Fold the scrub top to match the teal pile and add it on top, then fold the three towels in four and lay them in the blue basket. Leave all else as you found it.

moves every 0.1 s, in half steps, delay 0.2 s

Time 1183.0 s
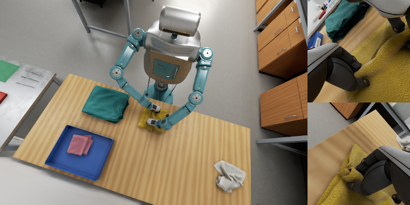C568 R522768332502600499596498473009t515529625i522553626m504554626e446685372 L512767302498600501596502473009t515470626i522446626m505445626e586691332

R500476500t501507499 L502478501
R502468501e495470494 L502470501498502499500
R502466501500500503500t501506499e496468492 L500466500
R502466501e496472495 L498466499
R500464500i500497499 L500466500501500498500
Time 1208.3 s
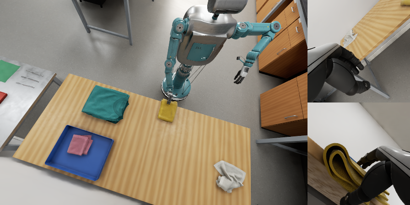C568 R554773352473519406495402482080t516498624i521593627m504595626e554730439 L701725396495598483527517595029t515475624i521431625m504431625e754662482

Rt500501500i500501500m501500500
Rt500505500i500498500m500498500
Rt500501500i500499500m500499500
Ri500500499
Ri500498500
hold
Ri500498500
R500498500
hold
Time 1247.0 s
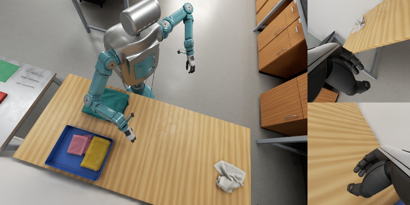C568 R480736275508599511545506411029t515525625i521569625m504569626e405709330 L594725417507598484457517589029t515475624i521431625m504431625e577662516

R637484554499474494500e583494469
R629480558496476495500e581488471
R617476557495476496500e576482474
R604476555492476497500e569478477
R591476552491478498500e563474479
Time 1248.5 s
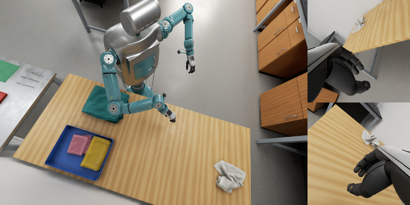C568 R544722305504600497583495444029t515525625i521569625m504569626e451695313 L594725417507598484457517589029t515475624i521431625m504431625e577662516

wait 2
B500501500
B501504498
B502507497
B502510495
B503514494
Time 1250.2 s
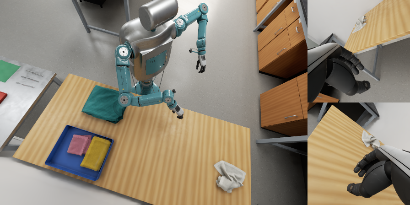C568 R560722312504600497577495437029t515525625i521569625m504569626e467695328 L620725419506598484466517592029t515475624i521431625m504431625e609662519

B511549479
B512552478
B513554476
B514556475
B514558474
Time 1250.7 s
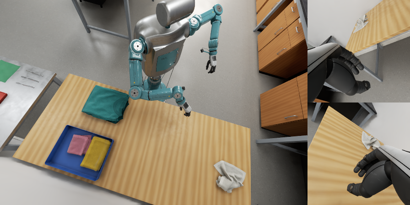C568 R575722318504600497572495431029t515525625i521569625m504569626e483695341 L644725420505598483473517595029t515475624i521431625m504431625e640662520

B514560474
B515562473
B516564472
R501500498 B516566471
B516567471
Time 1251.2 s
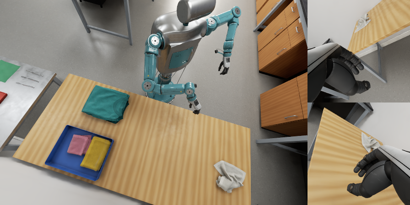C568 R594722323504600496564495424029t515525625i521569625m504569626e505695355 L673725417503598483483517597029t515475624i521431625m504431625e680662518

B517568470
B517569470
B517569469
B517570469
B517571469
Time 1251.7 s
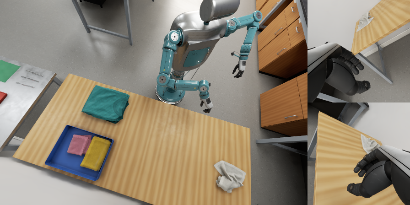C568 R617722327503600496555495417029t515525625i521569625m504569626e532695368 L706725410501598483495517598029t515475624i521431625m504431625e724662510

B518571469
B518571468
B518572468
B517572469
B517571469
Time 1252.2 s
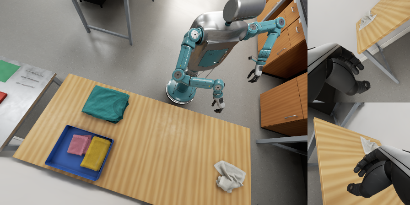C568 R641722327503600496544495410029t515525625i521569625m504569626e561695379 L740725399499598483507517598029t515475624i521431625m504431625e769662496

B517570469
B517569469
B517568470
B517568471
B516567471
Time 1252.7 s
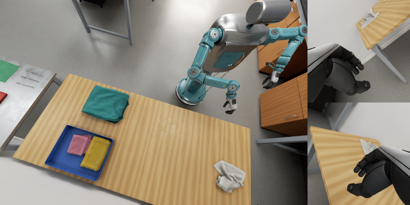C568 R664722325502600495533495406029t515525625i521569625m504569626e591695387 L771725385497598483519517597029t515475624i521431625m504431625e812662477

B516565471
B515563472
B515561473
B514560474
B514558475
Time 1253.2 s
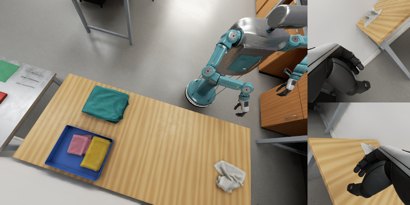C568 R685722321502600495522495403029t515525625i521569625m504569626e621695390 L798725368495598483530517594029t515475624i521431625m504431625e850662454

B513555476
B513553476
B512551477
B511548479
B511545481
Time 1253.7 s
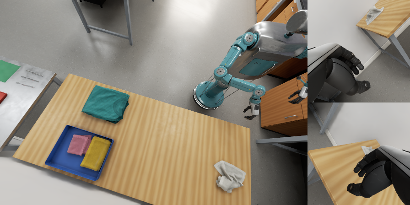C568 R703722315501600495512495401029t515525625i521569625m504569626e646695390 L820725351493598484539517591029t515475624i521431625m504431625e881662432

B510542482
B509540482
B508537484
B508533485
B507530487
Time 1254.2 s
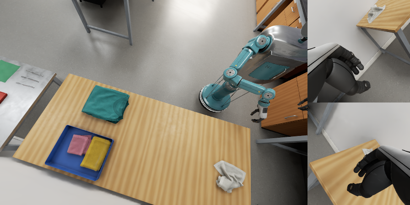C568 R716722309501600495505495400029t515525625i521569625m504569626e665695388 L836725336492598485545517587029t515475624i521431625m504431625e903662412

B506527488
B505524490
B505520491
B504516493
B503513494
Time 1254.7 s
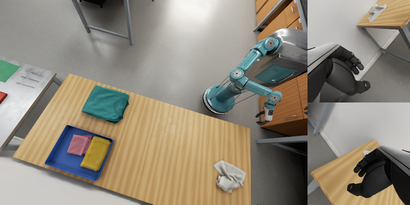C568 R725722305500600495500495400029t515525625i521569625m504569626e678695386 L845725327491598485549517585029t515475624i521431625m504431625e916662398

B502510496
B501506497
hold
hold
hold
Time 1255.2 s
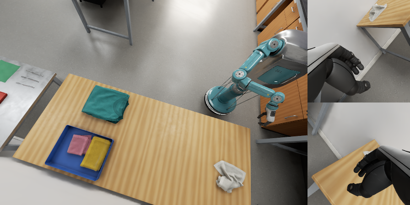C568 R728722304500600495499495400029t515525625i521569625m504569626e683695385 L848725323491598485551517584029t515475624i521431625m504431625e922662392

hold
hold
B501499500
B506496500
B514490500
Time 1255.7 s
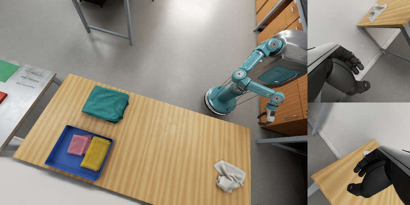C568 R727722304500600495499495400029t515525625i521569625m504569626e683695385 L848725323491598485551517584029t515475624i521431625m504431625e922662392

B523485499
B530480499
B536476499
B541472500
B546469500
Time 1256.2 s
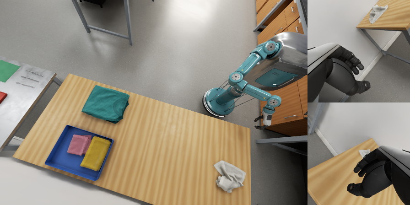C568 R716722295500600495498495400029t515525625i521569625m504569626e674695378 L837725314491598485551518584029t515475624i521431625m504431625e913662385

B550466499
B553464499
B555463499
B555463499
B554464499
